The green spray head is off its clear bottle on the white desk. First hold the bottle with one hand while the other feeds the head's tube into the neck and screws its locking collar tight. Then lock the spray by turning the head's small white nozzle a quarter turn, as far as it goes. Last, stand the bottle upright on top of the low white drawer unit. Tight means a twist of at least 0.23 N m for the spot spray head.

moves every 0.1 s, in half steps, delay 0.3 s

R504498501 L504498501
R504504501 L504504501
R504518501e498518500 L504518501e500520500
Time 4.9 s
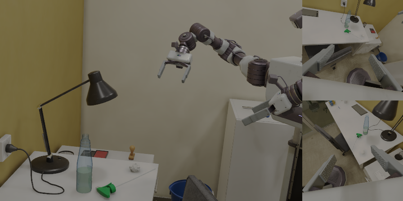C516 R530602707468563429408496538104e608578778 L587598572433561542547491588104e689577522

R502534498e498538500 L502536498e500538500
R502546498e496548499 L502548498e500550500
R502544498e498548500 L502546500e498550500
R504536501e498542500 L504538501e498542500
R504520501e498524500 L504522501
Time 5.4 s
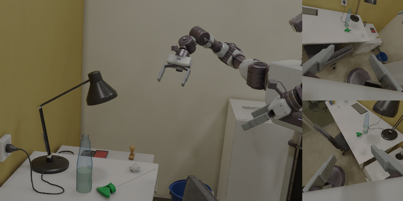C516 R530608707468563429408496538104e608582778 L587604572433561542547491588104e689580522

Re498506500
hold
hold
hold
R501502496500500500496
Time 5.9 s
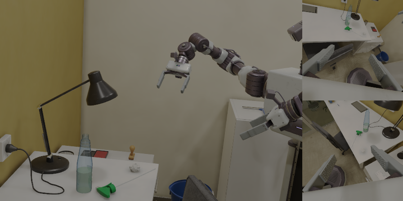C516 R530614706468563429408496538104e608590778 L587610572433561542547491588104e689589522

R492516483502504498500
R483536463506508499489
R470560441510512497500
R461576426513516496489
R456582419513518494500
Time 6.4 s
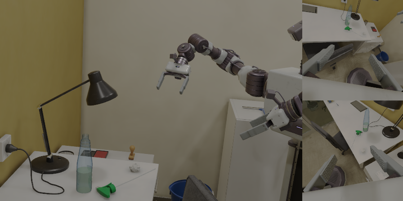C516 R529617704467564430408496540099e607590778 L587610572433561542547491588104e689589522

R457584418513520494488
R457586418515520494500 L504498501
R457586418515520496488
R457586418515520496500
R457586418515520494489
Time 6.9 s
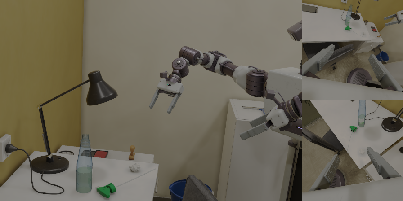C516 R518637685462573443415496552077e589591772 L587610572433561542547491588104e689589522

R457584418515520494500
R457586418515520494488
R457584418515518496500e409540381
R457586418515518496488e420538374
R456582419515520496500
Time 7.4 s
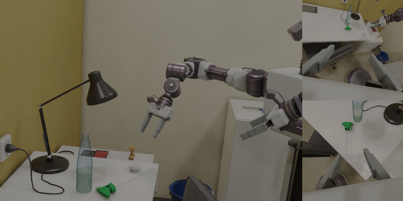C516 R506659664458581460424493565059e560597752 L587610572433561542547491588104e689589522

R460580424513520494493
R469568433511516495500
R478550453508512497500
R487524476
R497506494502502500500
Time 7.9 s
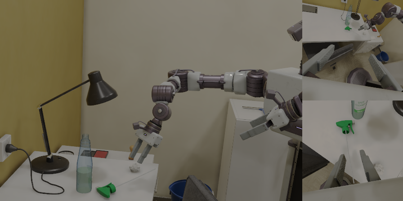C516 R494682641457588478436488576040e540608715 L587610571433561542547491588104e689589522

R502498502
R502498500
R500504498 L502500500502498498500
R502524498503502492500 L497502504513488490500
R504548499506502487491 L494502511527474479493
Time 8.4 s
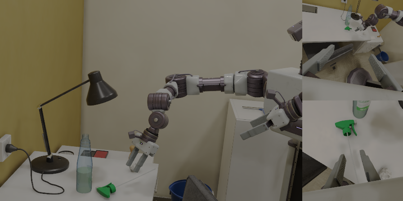C516 R493686638457588481438486577040e539610709 L588610572433561542547491588104e689588522

R504562501506500487500 L489502519543462467500
R504562501505500491486 L487504522552452461489
R502546502 L487504524556448457500
R504532501500500498474 L486504526558446455496
R502514502 L487504524560446456500
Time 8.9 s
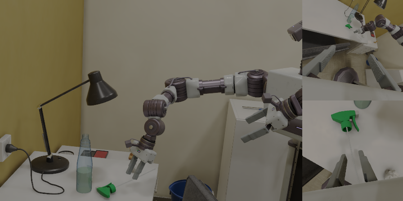C516 R493696638464592484437489577029e538613705 L586611574435563543525464590095e686588522

R506500501 L486504526561446454495
R524482505 L487504524557446453500
R545464510 L487504524555444453495e465496507
R567444511494492503500 L489504525553444453500
R582428503487482508500 L489504525553442451496
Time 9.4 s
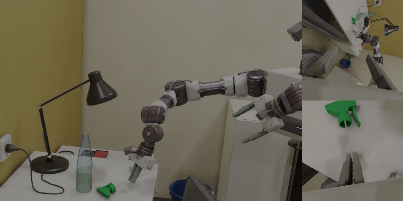C516 R493702638466593485437489577004e539617703 L581613580440565546464426556083e677589523

R576430490478470513500 L488504527553444451500
R562440474472458516500 L487504524553444451495
R551448466467452518500 L487506524553444451500
R551448462465452518500 L487506524551442450495
R553444465463450519500 L487504524549442448500
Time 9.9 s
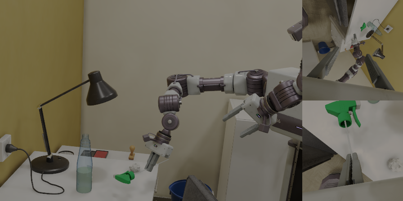C516 R510687638463588470427492568003e541612717 L578614586444567549420440492073e667589525

R553440465463450519500 L487502522547442448495e474484511
R553440467463452521500 L489504523547440448500e476486511
R555440467465452522500 L489504523545440448496e470494514
R559442470465452520500 L489506523546442446500e466504514
R559442470465450520500 L487504522545442448495e474494513
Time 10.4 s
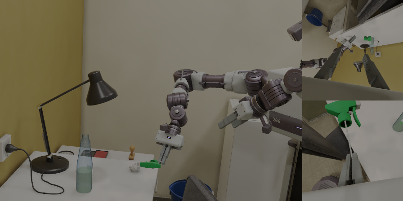C516 R524673629473565429405493530003e552610740 L573616593450569552429501430061e658588529

R560442472465450520500 L487506524545442448500e476494513
R560442476465452520500 L487506524541446453500
R559444478465454520500 L482518528529462468500
R557448479467456518500 L480528530514482484500
R549456482472462514500 L487522520
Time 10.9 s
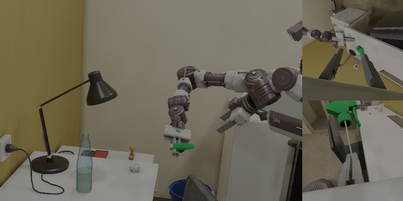C516 R537660622497541409402481495003e555609745 L569617599455570555477551417052e652587531

R538466489478470511500 L497508508
R525480493
R512490498
R504496499500500500500 L504498501
hold
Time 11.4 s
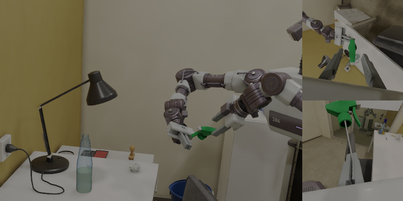C516 R549649618525519405412464470003e554611743 L565622603456570556494560421052e646591534

hold
hold
R504498499 L506498501
R506496499 L508496499
hold
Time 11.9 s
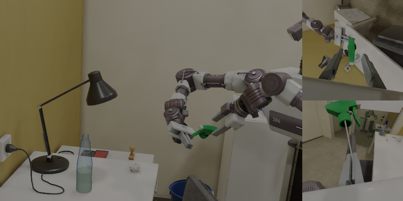C516 R549649618525519405412464470003e554611743 L565622603455570556494560420052e646591534

hold
hold
L492510511500498500500
L485520524498496500497
L478530531498496500500
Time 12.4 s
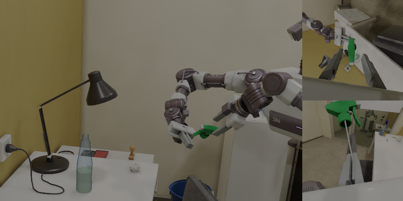C516 R550649618525519405412464470003e554611743 L566621603455570556494560420052e647591534

L475534533500496500493
L478534529
L483532524
L487524518
L492518515500500500480
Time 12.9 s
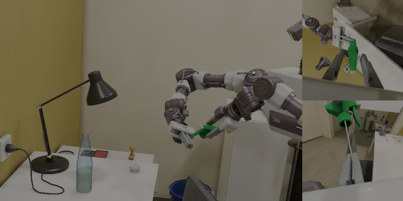C516 R550649618525519405412464470003e554611743 L560628610454570555496560420045e641594537

L497508510
hold
hold
hold
hold
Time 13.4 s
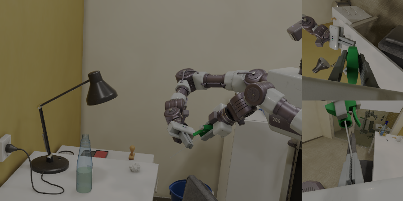C516 R550649618525519405412464470003e554611743 L557633614454570555496560420032e637598540

R502500500500500500524 L504498501500500500490
hold
hold
hold
hold
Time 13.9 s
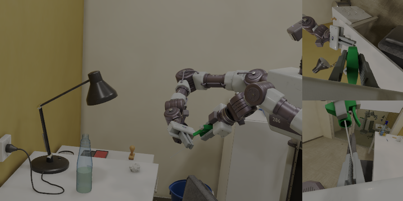C516 R550649618525519405412464470010e554611743 L557633614454570555496560420032e637598540

L502498498
R502496502500500500507
R497492524
R486490547500500500515
R455494563498510498500
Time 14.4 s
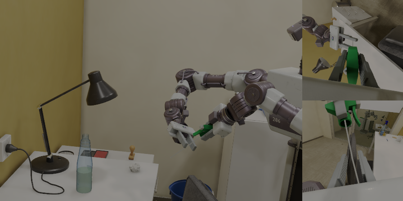C516 R550649618525519405412464470030e554611743 L557633614454570555496560420031e637598540

R423502564497520494512 L506496499
R394512554495530489500 L510486489500498498500
R378520540494536487513 L515472478501496494500
R372526525494542487500 L523456465499494490500
R373526515495548489516 L528444455500494486500
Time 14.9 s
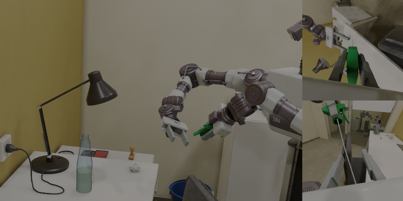C516 R538648631517517403408467479054e558606749 L557633613454570555496560420031e637598540

R385524497501554494500 L533436452500494484500e524432489
R400526481506560499515e482524471 L535434448500492484500e532420490
R411528470510560497500 L535434446500492484500e533418494
R411530472509560493514 L533432446502492484500e536416499
R401540485504558486500 L533434448502494484500e535412507
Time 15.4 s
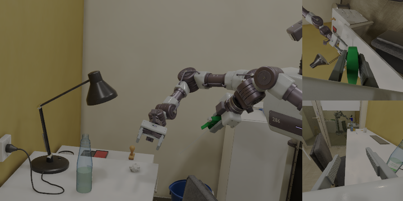C516 R506655635478514403405475518076e557611747 L563620603459575552507560420031e641587538

R391546502499556480512 L533434448500492484500e535412513
R383550515494554473500 L533436452500492484500e530420518
R386550521490550470507 L530440454500492486500e527424524
R405542520491542475500 L527450461500494488500e521434525
R431530515494530481500 L522460471499496492500e515448524
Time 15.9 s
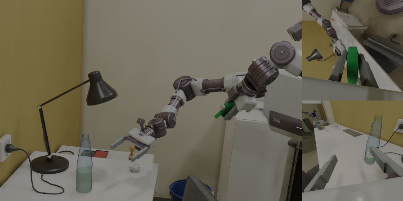C516 R480665631437523426422484561100e552619737 L571604590467580551522559422031e652565537

R463516507497518490500 L514478486e504470517
L507492495500500498500
hold
hold
hold
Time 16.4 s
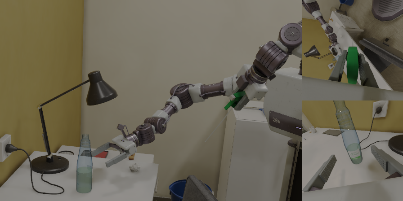C516 R461674635424531443440500580104e548626725 L576594582471582549529557423031e658551542

hold
L504500501
R504496499 L506500501
hold
L504500501
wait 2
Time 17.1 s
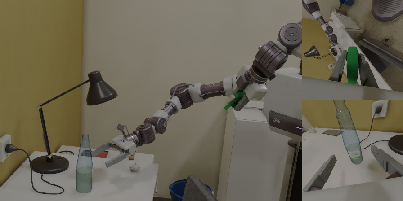C516 R461674635424531443440500580104e548626725 L576594582472582550529557423031e658551542

R487506490
R471518478500500500497
R454528466
R445532458500502500487
R447526461
R456516466500502500481
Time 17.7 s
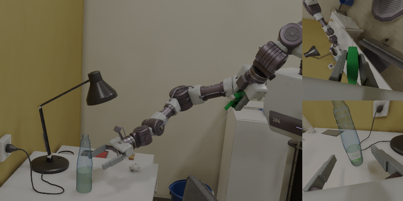C516 R457676632424531443440500580104e547628721 L576594582472582550529557423031e658551542

R469508478
R480502483
R493500493500500502500
hold
hold
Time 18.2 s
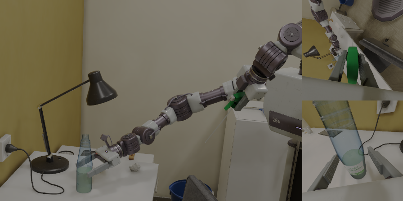C516 R445682623423531444441500581085e544634703 L576594582472582550529557423031e658551542

R502496500500500500468
hold
hold
hold
hold
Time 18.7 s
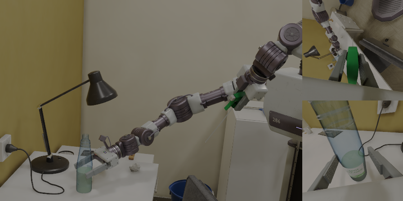C516 R444682623423530444441500581082e544634700 L576594582472582550529557423031e658551542

hold
hold
hold
R506492501500500500492
R510474503
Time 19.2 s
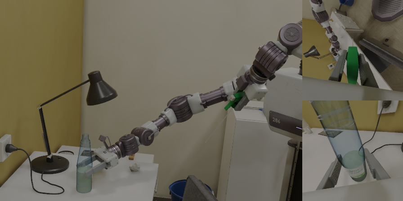C516 R444682623423530444441500581059e544634700 L576594582472582550529557423031e658551542

R517454506
R546442506504492501500
R578448502512482502500
R605466498518472502500
R618488494520468501504
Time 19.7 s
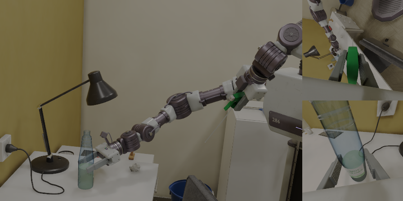C516 R446678623423531444441500581059e544632704 L576594582472582550529557423031e658551542

R624500492520466501500
R624500492520466501500
R624500494520466501500
R626498495522466501500
R626498497522466501500
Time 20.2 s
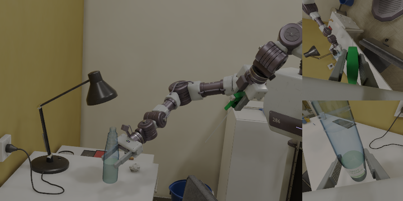C516 R473673623438541433423488563059e545622723 L576594582472582550529557423031e658551542

R626500497522466501500
R624500496520466499500
R626500497522464499500
R623500498522466501500
R625500499522466501500
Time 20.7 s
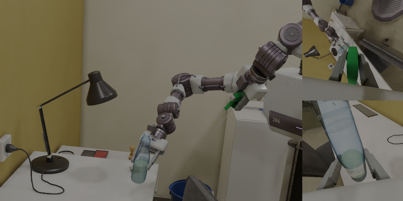C516 R504673623459554427409477535059e549615734 L576594582472582550529557423031e658551542

R625500499520466501500e491486489
R621498500520466499500
R601500499518472500500
R577500500514478500500
R546500500
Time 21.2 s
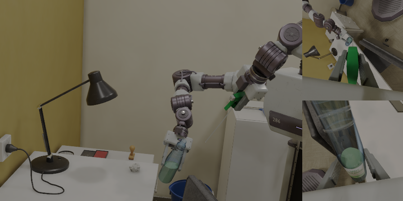C516 R535674623480568429404474503059e549611735 L576594582472582550529557423031e658551542

R518498500
hold
hold
L501502504
L499508510498500500500
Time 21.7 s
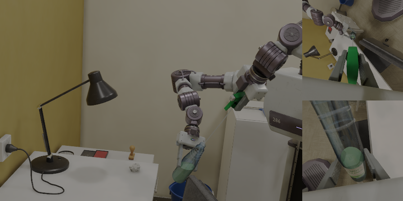C516 R548674623488573433404474489059e547610732 L576594582472582550529557423031e658551542

L496518518
L493528523
L490540529
L486550532
L479566540
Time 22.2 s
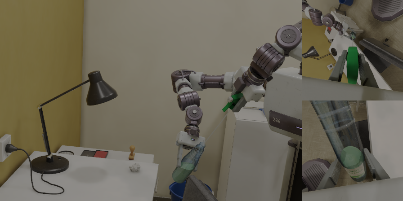C516 R548674623488573433404474489059e547610732 L575597585472583549529556422031e656552542

L472582547
L469590550e453550506
L469590552
R504496501 L471584549
L474580545
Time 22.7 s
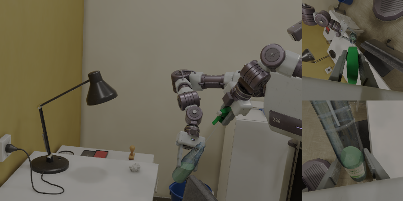C516 R548674623488573433404474489059e547610732 L567616596472583549529556422031e646564541

L479568540
L486556532
L489540525
L494526517
L499514510
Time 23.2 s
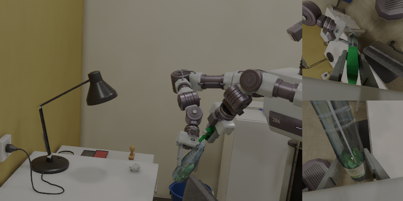C516 R548674623488573433404474489059e546610732 L560635606472583549529556422031e637574544

hold
hold
hold
hold
hold
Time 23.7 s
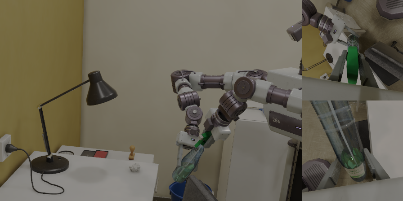C516 R548674623488573433404474489059e546610732 L559640610472583549529556422031e634579545

L502496498
hold
hold
hold
hold
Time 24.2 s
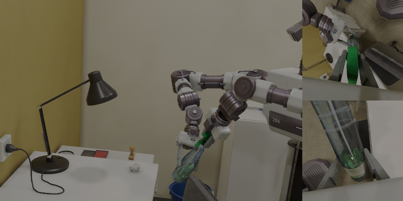C516 R548674623488573433404474489059e546610732 L559640609472583549529556423031e634579545

hold
hold
hold
hold
L504500501
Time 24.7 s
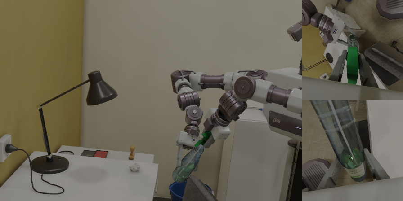C516 R548674623488573433404474489059e546610732 L559640609472583549529556422031e634579545

L504504503
L503506504
L501506504
L501506504
L501506504
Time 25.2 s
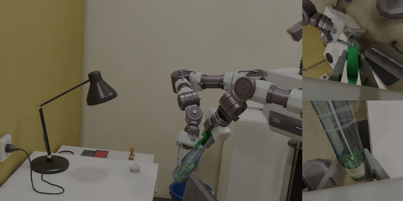C516 R548674623488573433404474489059e546610732 L559640610472583549529556422031e634579545

L501508506
L501506506
L501504504
L502500500500500500500
hold
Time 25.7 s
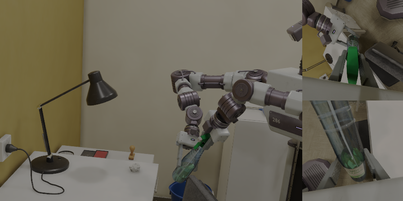C516 R548674623488573433404474489059e546610732 L558643611472583549529556422031e633580546

hold
hold
L502502502
L501506504498504502500
L501506504492520511500e495494505
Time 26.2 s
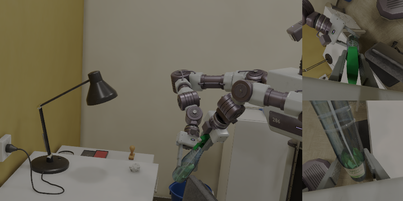C516 R548674623488573433404474489059e546610732 L558643611472583549529556422031e632581546

L502500502487540524500
L504498501479564538500
L504498499473580549500e501474506
L504498499470592555500
L502498498468594556500
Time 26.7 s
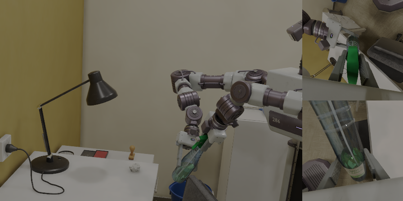C516 R548674623488573433404474489059e546610732 L557644612472583549508552415031e632580547

L502498498468594556500
L502498498468594556500e501472510
R504496501500498502500 L502498498468592556500
R504496501 L502498498468592556500
L502498498468592556500e500474512
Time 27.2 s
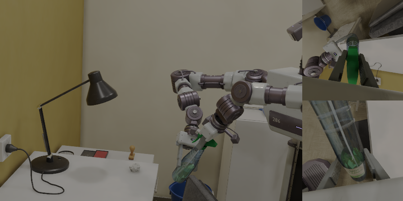C516 R548674623488573433404474489059e546610731 L557644612473583549425513435031e633573548

L502498500468594556500
L502498500468594556500
L502498500468594556500e498472518
L502498500468594556500
L502496500468594556500
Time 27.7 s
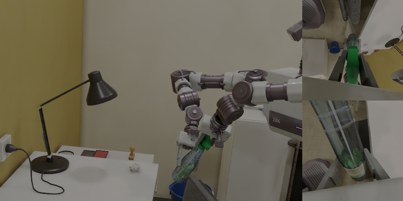C516 R548674623488574433404475489059e546610731 L557645612472583549409461514031e633566550

L502496500468594556500
L502498500470590555500e495478522
L502498500478568541500
L502496500484548528500
L502496500489534521500
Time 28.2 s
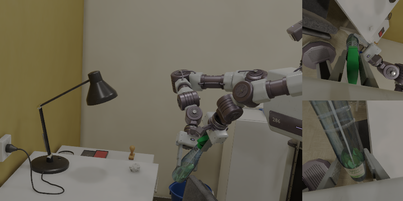C516 R548674623488573433404475489059e546610731 L557644612472583549476445580031e633559555

L502498500489532519500
L502498500491530519500
L502496500489530519500
L502496500489530519500
L502496500489532519500e494508497
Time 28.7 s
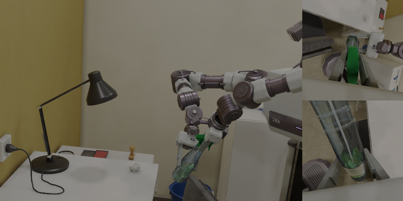C516 R548674623488573433404475489059e546610731 L557645612472583549522456587031e633556558

L502498500491532519500
L502498500491530519500
L502498500491530519500
L502496502489536521500e496508499
L502496502481556534500
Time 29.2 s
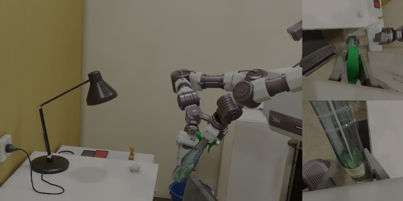C516 R548674623488573433404475489059e546610731 L557645612472583549554471579031e633555558

L502498502476578547500e496506499
L504498501470590555500e496508497
L504498501471590553500
L504498501478570541500e496502503
L502496502486546528500e496506499
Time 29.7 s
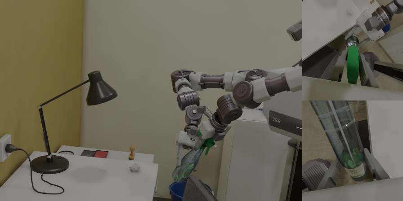C516 R548674623488573433404475489059e546610732 L557645612472583549588502547031e633555559

L502498502489534521500e497512494
L504498501491532519500
L504498501491530519500
L504498501489532519500
L502498500486544526500
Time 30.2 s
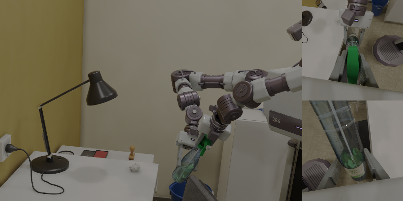C516 R548674623488573433404475489059e546610732 L557645612472583549594534496031e633555558

L502498502484554532500
L504498501484550530500
L504496501487540524500
L504498501492526515500
L502498500495516509515
